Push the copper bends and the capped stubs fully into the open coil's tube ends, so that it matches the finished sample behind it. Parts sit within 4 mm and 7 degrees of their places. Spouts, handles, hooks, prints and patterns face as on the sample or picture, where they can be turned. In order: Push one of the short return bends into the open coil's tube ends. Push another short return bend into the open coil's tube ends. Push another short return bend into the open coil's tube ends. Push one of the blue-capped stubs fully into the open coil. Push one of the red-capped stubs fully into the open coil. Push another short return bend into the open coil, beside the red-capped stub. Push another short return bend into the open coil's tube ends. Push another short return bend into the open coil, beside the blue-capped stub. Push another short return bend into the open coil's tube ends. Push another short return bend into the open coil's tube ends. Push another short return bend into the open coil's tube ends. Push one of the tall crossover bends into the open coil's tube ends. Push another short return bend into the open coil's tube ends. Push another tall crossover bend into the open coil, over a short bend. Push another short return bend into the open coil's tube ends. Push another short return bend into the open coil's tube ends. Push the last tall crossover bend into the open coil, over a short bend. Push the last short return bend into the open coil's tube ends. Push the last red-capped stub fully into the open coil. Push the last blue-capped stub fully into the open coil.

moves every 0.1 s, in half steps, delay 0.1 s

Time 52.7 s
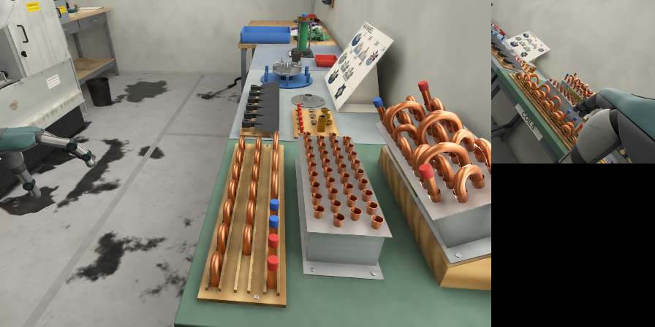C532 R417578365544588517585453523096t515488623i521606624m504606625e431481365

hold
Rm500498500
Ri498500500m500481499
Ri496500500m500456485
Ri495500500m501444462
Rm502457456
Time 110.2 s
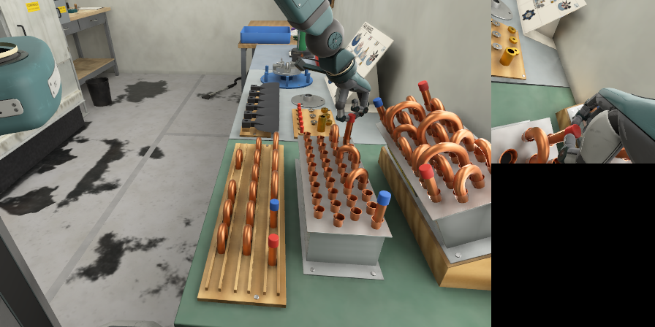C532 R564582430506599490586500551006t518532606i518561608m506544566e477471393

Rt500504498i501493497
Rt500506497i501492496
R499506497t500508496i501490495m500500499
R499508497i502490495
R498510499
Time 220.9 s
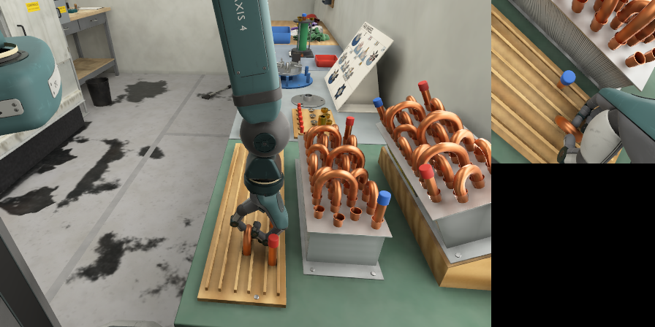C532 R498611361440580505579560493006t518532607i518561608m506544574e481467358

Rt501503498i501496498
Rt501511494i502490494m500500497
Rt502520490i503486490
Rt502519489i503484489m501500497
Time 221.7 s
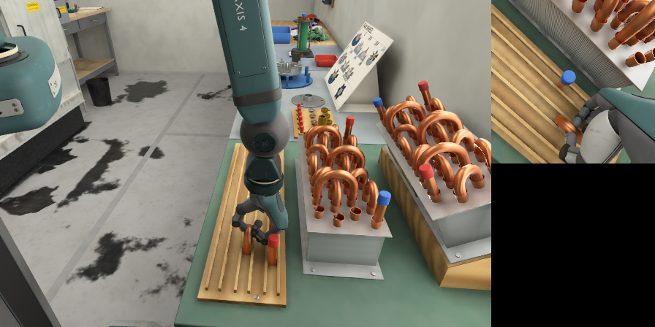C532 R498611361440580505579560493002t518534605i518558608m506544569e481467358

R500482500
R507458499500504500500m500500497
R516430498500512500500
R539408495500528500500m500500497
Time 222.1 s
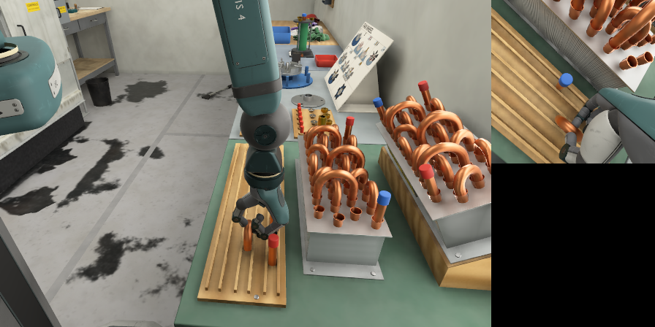C532 R499606361440580506580560492001t518535605i518558608m506544566e479463359

R569398490500546500500
R594402488500564500500
R610414486500574500500
R615442486500578500500
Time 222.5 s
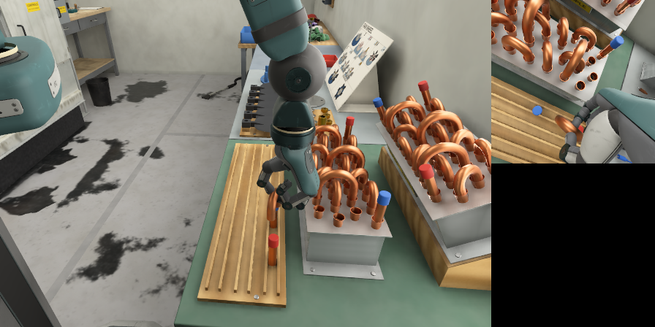C532 R513586360446580525573560466001t518535605i518558608m506544563e471451357

R609474488500576500500
R591508491500566500500
R569532492500550500500
R541534496500530500500
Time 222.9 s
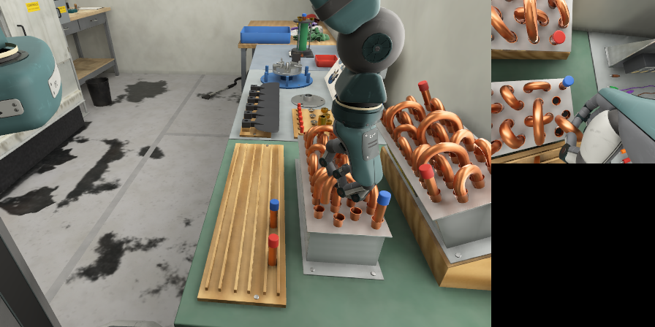C532 R537579359467580550544560433001t518535605i518558608m506544563e475457356

R518526499500514500500
R504514500
hold
hold
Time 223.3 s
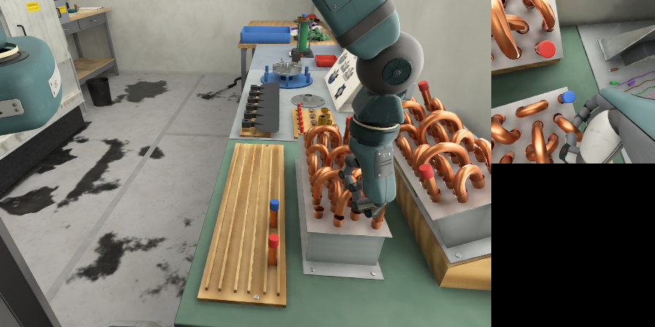C532 R543584358474580555533560428001t518535605i518558608m506544563e479464356

R499502502501500498500
R499504502
R497506501500502500500
R498510499
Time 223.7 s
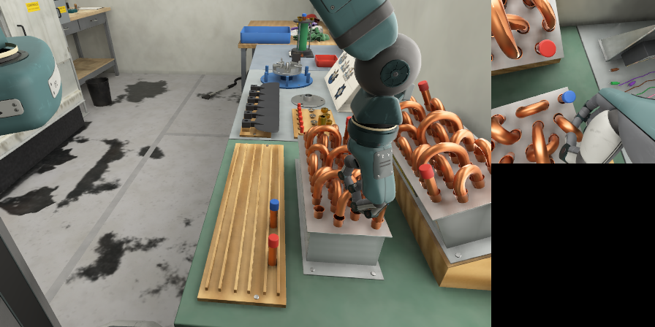C532 R543585359475580555534560428001t518535605i518558608m506544563e479464356

R500512500
R500512500
R500510500
hold
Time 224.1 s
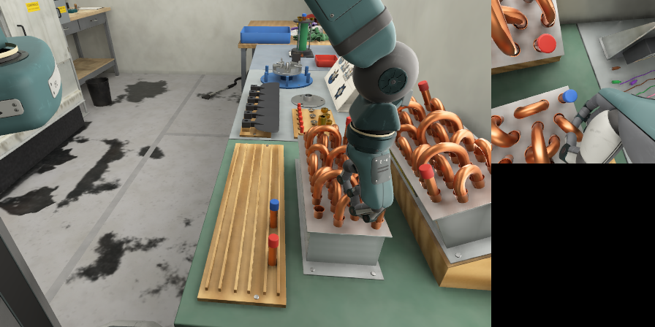C532 R543587359475580555533560427001t518535605i518557608m506544563e480466356

hold
hold
R498504499
R500508500
R499516502
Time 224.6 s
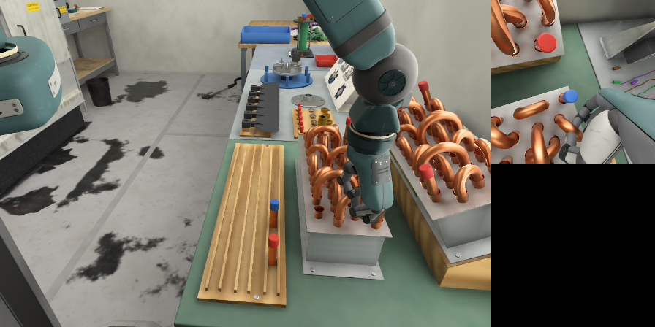C532 R543588358475580555533560427001t518535605i518557608m506544563e480466356

R499522502
R499526502
R500528500t502518491i504482488m500501499
R498526499
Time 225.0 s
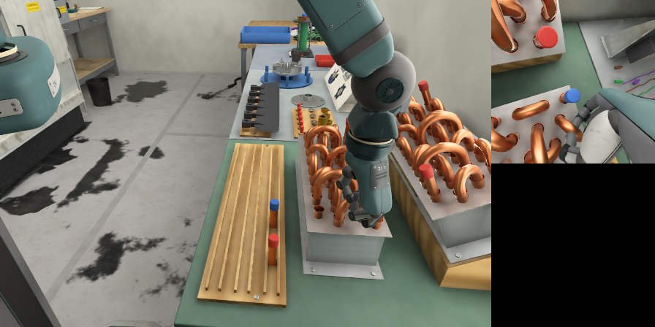C532 R543590359475580555533560427001t518534605i519557607m506544563e481468356

R500528500
hold
hold
R499520502t501515493i502487493
R499514502t500505498i501495498
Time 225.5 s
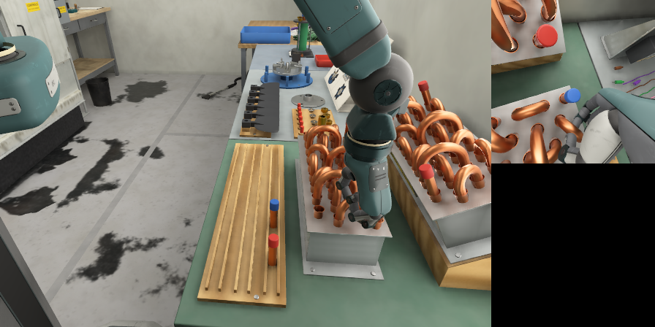C532 R543590358476580555534560427002t518533605i519556606m506545562e481469355

R500508500t500499500i499500500
R500504500t499496501i498502500
R500504500t499494500i499504499
R500500500t499493502i499508500m500499505
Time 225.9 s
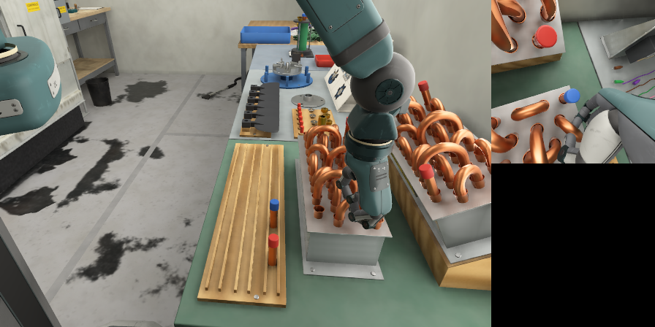C532 R543590358476580555533560427005t518532605i518558607m506545562e481468355

R502490494t499494502i499508501m500498507
R505480487t499499501i499505501m500498508
R507478483t500502500m500500506
R504480484501498498500m500501505
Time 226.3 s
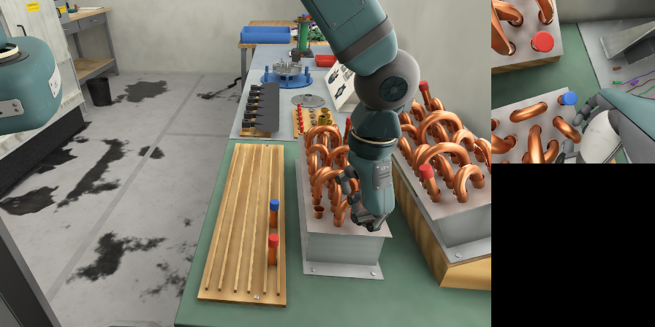C532 R543588357475580555533560427015t517525607i517566607m506543569e480467355

R491486490499492493500
R472494495498482484500t500499500i500502501m500500502
R450498496494468474500
R431498493489456465500m500500501
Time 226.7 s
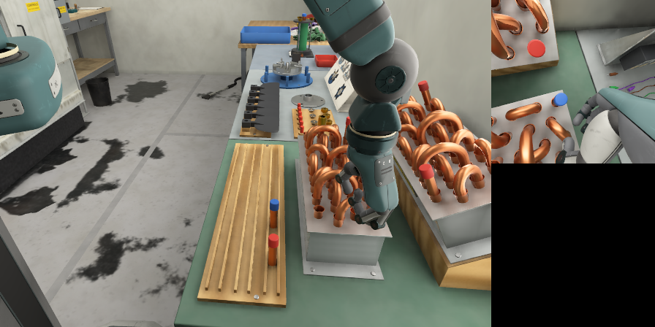C532 R541585355476582552541557429013t517527607i517566607m506544573e478462354

R419504492482450460500i500501500
R414514492477448458500
R416534493472450458500
R422550495469454461500
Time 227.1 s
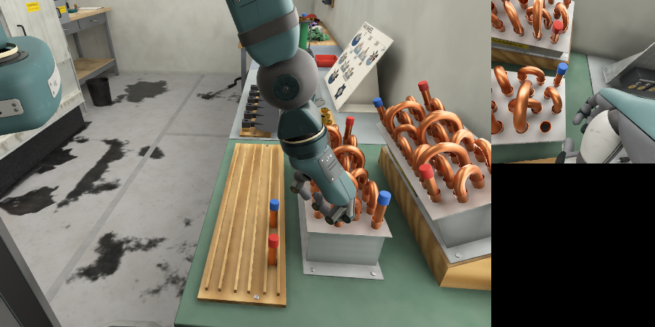C532 R525587352486593534578531446015t517526607i517568608m506544574e470450353

R438554498473464471500
R456548497480476481500
R477530499488488488500
R492512499496496494500
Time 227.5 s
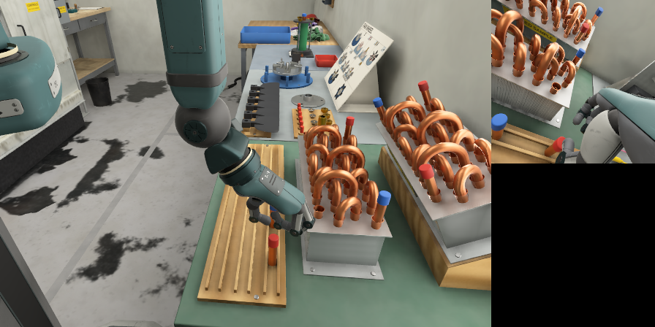C532 R512598350502599513594503466015t517526607i517568608m506544574e475457351

hold
hold
hold
R502506501
R501514503
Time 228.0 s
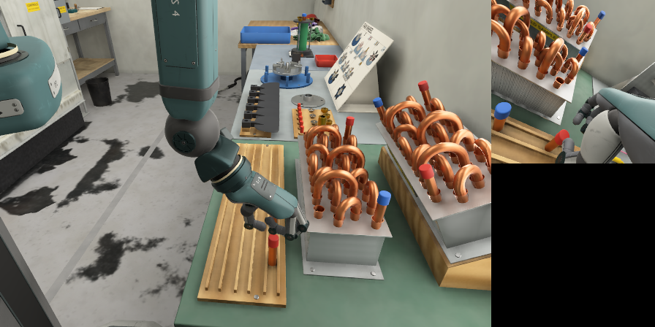C532 R511599350504599511595500468015t517526607i517568608m506544574e476459351

R501524503
R501532503t500505500i500495500
R501526503
R501516503i500495500
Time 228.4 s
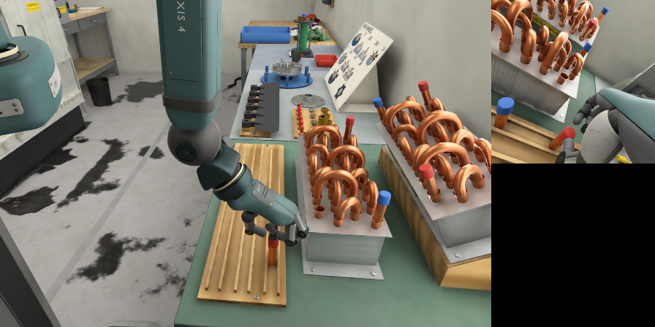C532 R511604351504599511595500468014t517527607i517568608m506544574e478464351

Ri501495500
R500502500i501495500
Rt501502500i501495500
R500500500500500500500t500499499i500499499
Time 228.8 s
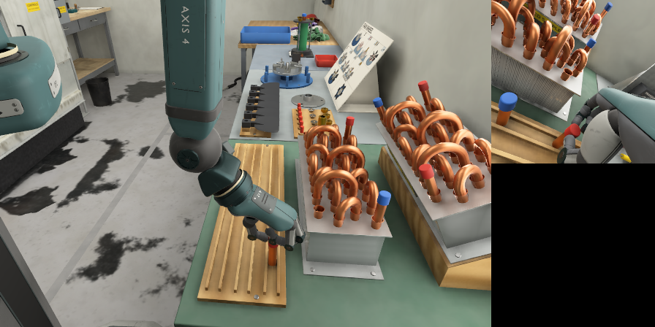C532 R511606351504599511595500468007t517531607i518562608m506544574e479466351

Rt500502498i500497498m500500498
Rt500505497i500495497m500500497
Ri501495497m500500497
Rt501506498i501493497m500500497
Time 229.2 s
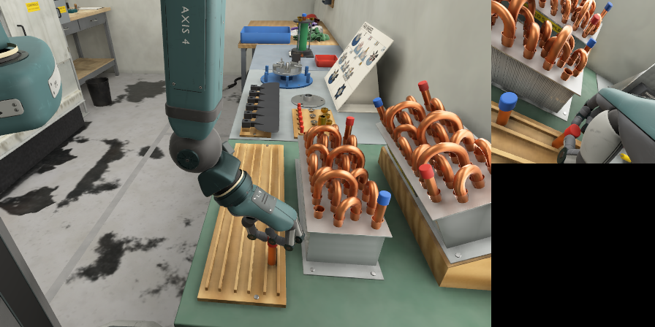C532 R511606351504599511595500468006t517531606i518560608m506544573e479466351

Rm500500497
Rm500500497
Rm500500497
R500494500
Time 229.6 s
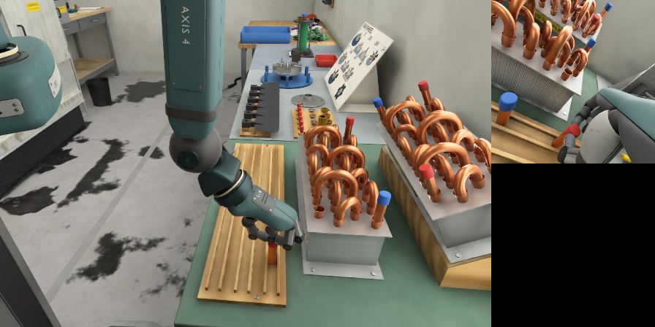C532 R511606351504599511595500468006t518532606i518561608m506544569e479466351

R502482501m500500497
R504456502
R508430506500498500500m500500497
R529412514500496500500
